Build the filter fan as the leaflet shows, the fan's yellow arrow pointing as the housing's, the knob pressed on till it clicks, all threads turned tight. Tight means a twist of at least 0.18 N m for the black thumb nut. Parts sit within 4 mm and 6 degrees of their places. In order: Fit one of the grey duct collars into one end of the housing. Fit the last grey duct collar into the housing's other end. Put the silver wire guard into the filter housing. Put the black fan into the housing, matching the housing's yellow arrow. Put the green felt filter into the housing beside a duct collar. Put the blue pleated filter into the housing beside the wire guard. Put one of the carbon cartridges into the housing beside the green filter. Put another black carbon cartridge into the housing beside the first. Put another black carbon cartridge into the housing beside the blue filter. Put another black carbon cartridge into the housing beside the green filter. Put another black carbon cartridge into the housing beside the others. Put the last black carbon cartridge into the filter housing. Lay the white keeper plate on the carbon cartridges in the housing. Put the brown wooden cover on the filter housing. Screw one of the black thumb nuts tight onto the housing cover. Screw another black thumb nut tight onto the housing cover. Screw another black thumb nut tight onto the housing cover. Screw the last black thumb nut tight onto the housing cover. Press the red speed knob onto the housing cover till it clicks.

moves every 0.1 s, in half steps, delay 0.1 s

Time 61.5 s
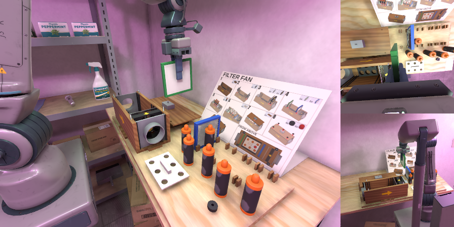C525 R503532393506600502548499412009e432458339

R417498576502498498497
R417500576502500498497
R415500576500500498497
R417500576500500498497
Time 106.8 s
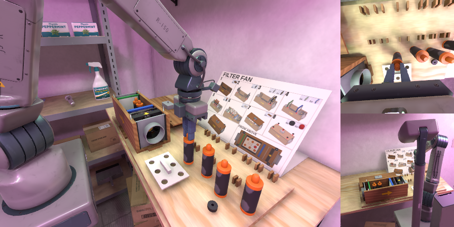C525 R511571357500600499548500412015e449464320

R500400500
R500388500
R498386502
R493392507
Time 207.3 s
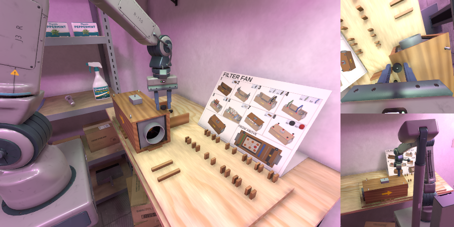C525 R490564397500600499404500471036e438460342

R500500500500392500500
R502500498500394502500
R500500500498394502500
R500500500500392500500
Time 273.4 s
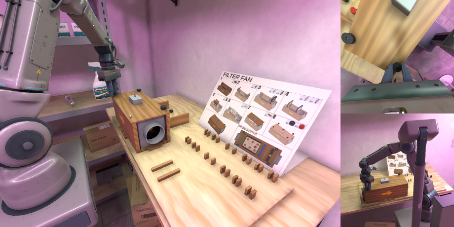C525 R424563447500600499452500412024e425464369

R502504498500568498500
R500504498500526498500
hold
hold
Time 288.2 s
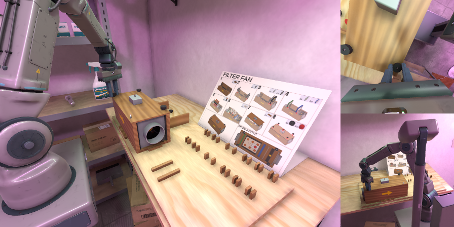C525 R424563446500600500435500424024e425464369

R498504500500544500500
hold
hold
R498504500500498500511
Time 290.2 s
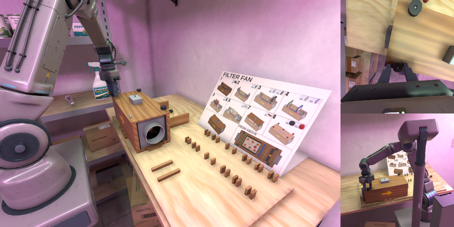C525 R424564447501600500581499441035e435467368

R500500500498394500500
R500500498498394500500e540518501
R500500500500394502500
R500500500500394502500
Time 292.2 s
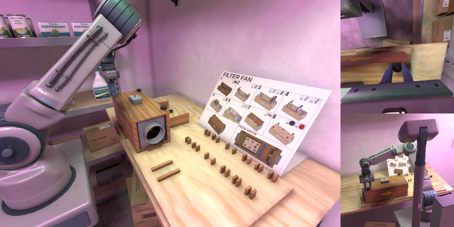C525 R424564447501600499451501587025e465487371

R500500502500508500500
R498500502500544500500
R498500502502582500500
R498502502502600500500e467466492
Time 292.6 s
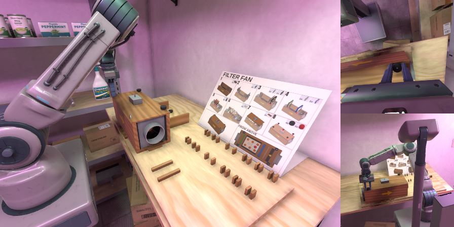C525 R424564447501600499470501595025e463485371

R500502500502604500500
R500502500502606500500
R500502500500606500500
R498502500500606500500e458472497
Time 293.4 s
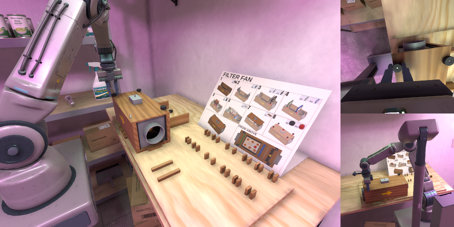C525 R424564447501600500594500534025e446472369

R498502500500604498500
R498502500500604498500
R498502500500606500500
R498502500500606500500e471490502
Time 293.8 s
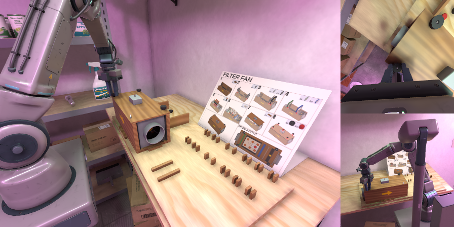C525 R424564447501600500591499459025e438468368

R498504500500604500500
R498504500500604500500
R498504500500598500500
R498504500500564500500
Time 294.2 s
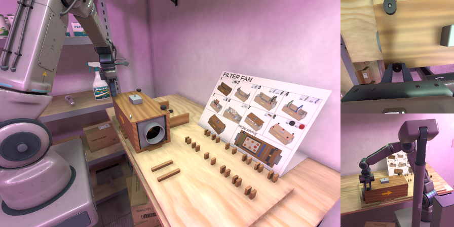C525 R424564447501600499539499408025e432466369

R498504500500526500500
hold
R498504502500502500500
hold
R498504502500502500511
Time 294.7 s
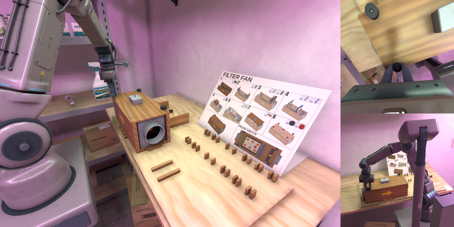C525 R424564447501600500520499402025e429465369

hold
hold
hold
hold
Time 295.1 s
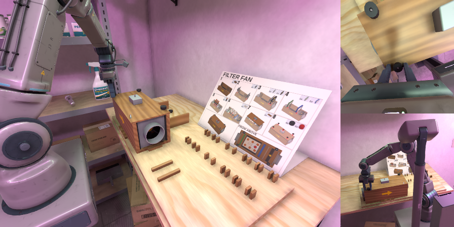C525 R424564447501600500520499402036e429466369

hold
hold
R500480498500500500511
R502462498500498500500
R512458502500496500500
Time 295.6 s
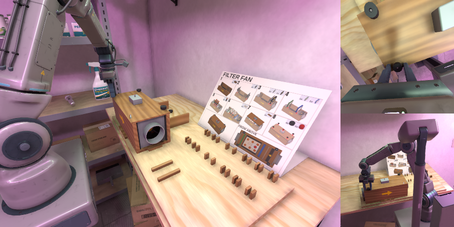C525 R424563447501600500519499402044e429465368

R527468508500494500500
R554484515500488500500
R578494518500482500500e541518509
R596500523500478500500
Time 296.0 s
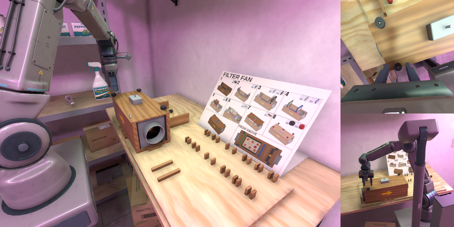C525 R430556448501600500525499403047e430465367

R604500526500476500500
R606500526500476500500
R606500526500476500500
R606500526500476500500
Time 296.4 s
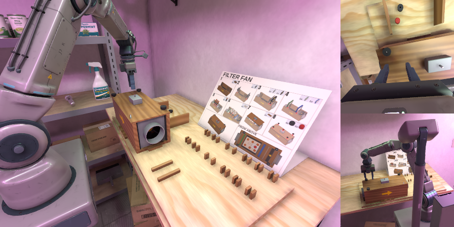C525 R451556453501600500541499409047e441471370

R606502526500476500500
R604506526500474498500
R602514525500472498500e555556527
R598532525500470500500
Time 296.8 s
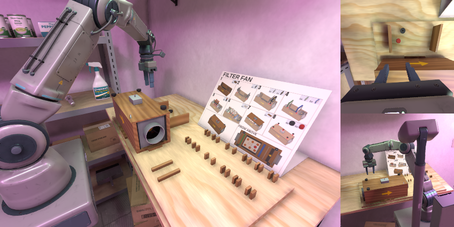C525 R473556459500600499557499418047e452480376

R592550522500468500500
R574570518500468500500
R556584515502470498500
R537594511502472498500
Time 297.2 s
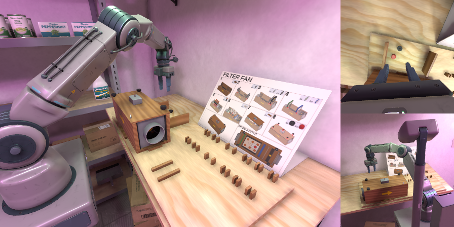C525 R492566463500600499574499433047e463494382

R524596505500474500500
R510580501500482500500
R504556501500492500500
R500526500
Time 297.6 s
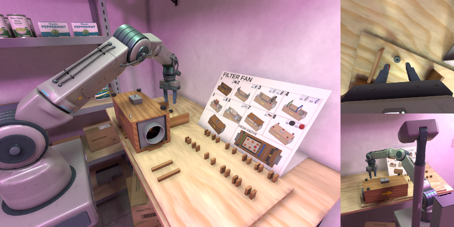C525 R498586465500600499585500447047e468504386

R498508500
hold
hold
hold
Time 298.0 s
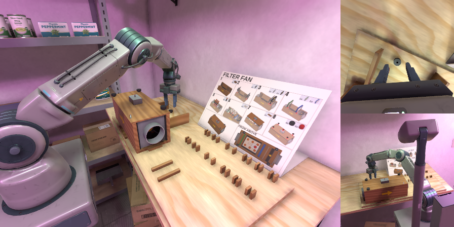C525 R498589465500600499585499448047e468505386

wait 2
R500514500
R500528498
R500536498500498500500
R500532500e510516499
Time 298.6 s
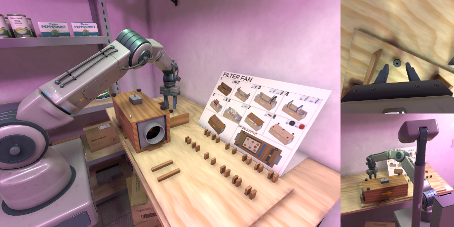C525 R498593465500600499585499448047e469506387

R500528500
R500526500
R500516500
R500506500
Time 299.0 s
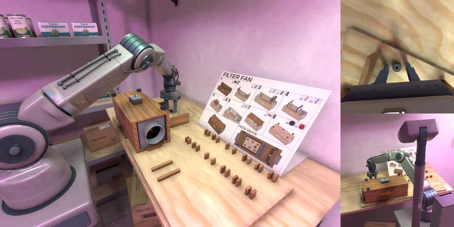C525 R498599465500600499586499449047e471510387

hold
hold
R500498500500500500460
R500498500500500500460
R500498500500500500471
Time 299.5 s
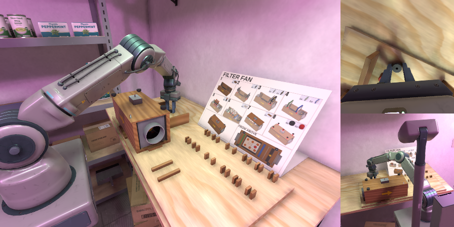C525 R498599465500600499586499449025e471510387

hold
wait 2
R500480500
R500456500500498500500
R500424500500486500500
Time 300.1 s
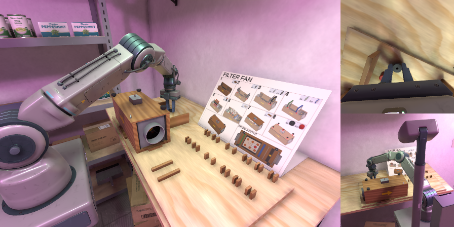C525 R498596465500600499586499449025e470509387

R500404498500472500500
R499392496500464500500
R495390489500462500500
R489394478500458500500
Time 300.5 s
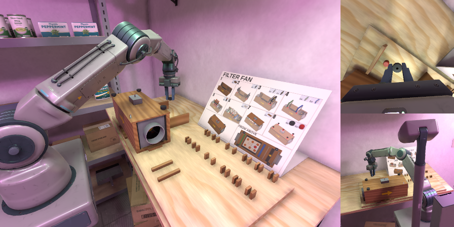C525 R498576464500600500595499467025e468502384

R483400463500454500500e494448455
R473414444500450500500
R467430427498450500500
R459452412498452502500
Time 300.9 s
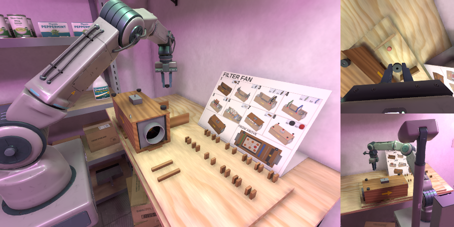C525 R493556455501600500600499501025e466490374

R454470405500456502500
R454486401500458502500
R453494399500462500500e468444407
R453500399498464500500
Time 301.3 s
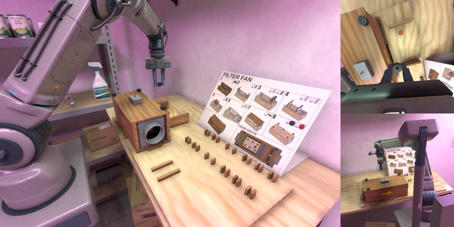C525 R484550435501600500594499533025e461475355

R453502399498464500500
R453500399500464502500
R455500399500464502500
R458500408500466502500
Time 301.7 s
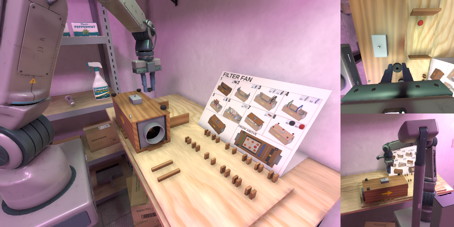C525 R474550414501600500582499557025e450464337

R460500418498470500500e392460466
R469498431498474500500e369462497
R476500450498482502500e376472524
R483506461497488504500e373484562
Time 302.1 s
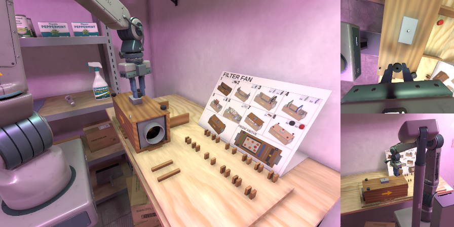C525 R466550398501600500569500573025e427456329

R488504468500488502500
R488500472500488498500
R485496474500488498500
R488498466500488500500
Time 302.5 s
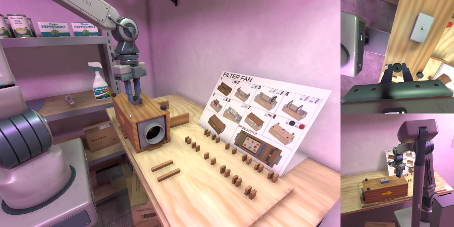C525 R463551392501600500562500578025e401455343

R483500457500484500500
R476504454500482500500
R482514465500488500500
R494524481
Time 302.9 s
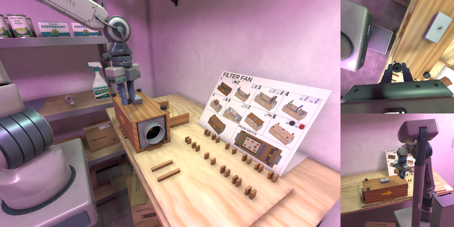C525 R459551383501600500553499585025e389456344

R501520494
hold
hold
R500500500
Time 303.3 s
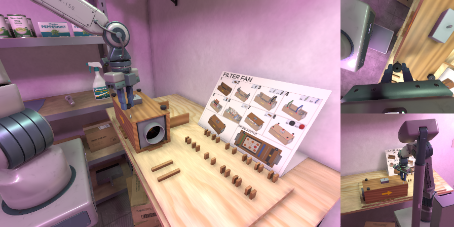C525 R459554381500600500553500585025e389456344

hold
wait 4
R506508499500498500500
R511518495
R509520495
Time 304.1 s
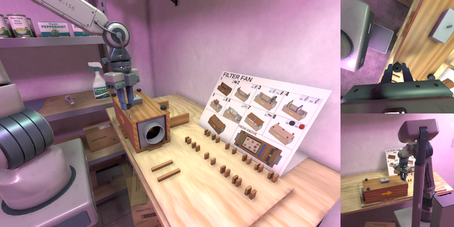C525 R459555382501600500552500585025e390456344

R502518498
R500514500
R500512500
R500510500
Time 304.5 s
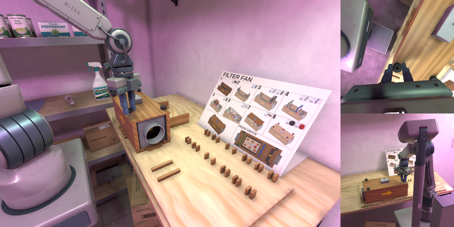C525 R460559381500600500552500586025e395455342

R500508500
R500506500
R500506500
R500504500
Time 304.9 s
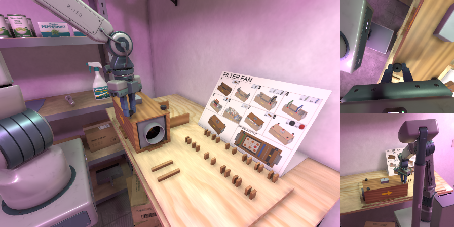C525 R460561381500600500552500585025e397455342

hold
hold
R500504500
R500508500
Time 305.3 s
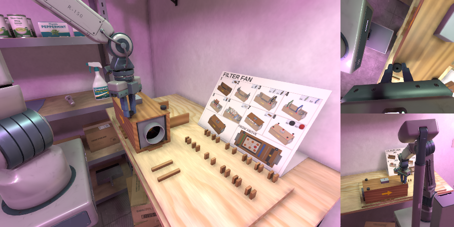C525 R460561381500600500552500585025e397455342

R500508500500500502500
R500506500500508502500
R500504500500544500500e492504513
R500502500500584500500
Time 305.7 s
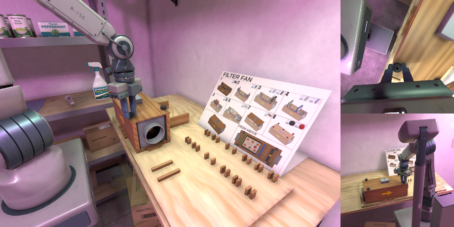C525 R460563381500600500556500583025e400454341

R500502500500606500500e471510539
R502502500500612500500
R502502500500612500500e460518561
R502502500500612500500
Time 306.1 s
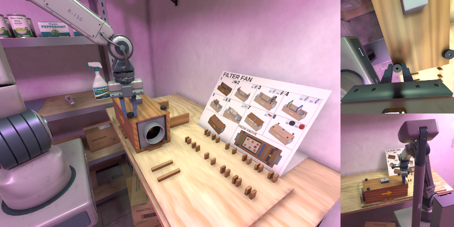C525 R460563381499600500598500521025e394456348

R502502500498612500500e453532579
R502502500498612500500
R502502498498612500500e456548587
R502502498498612500500
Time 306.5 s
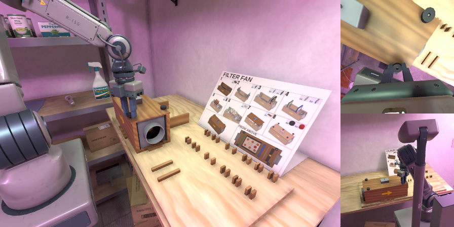C525 R460563381499600500583500444025e385462363

R502502498498610500500e464558588
R502502498500610498500
R502502498498612498500e475568583
R502502498498612500500
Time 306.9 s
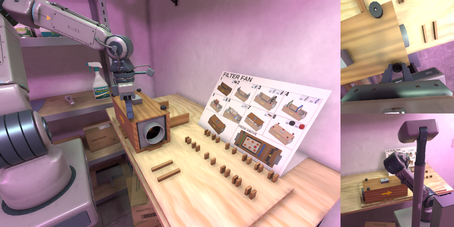C525 R460563381500600500517500401025e378474380

R502502498498612500500e490574577
R502502498498610500500
R502502498498610500500e497576566
R502502498498612500500
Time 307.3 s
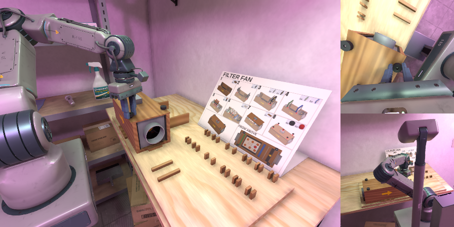C525 R460563381500600501441500420025e375488395

R503502496498612500500e506578559
R503502496498612500500
R503502496498612500500
R503502496498610500500e509540525
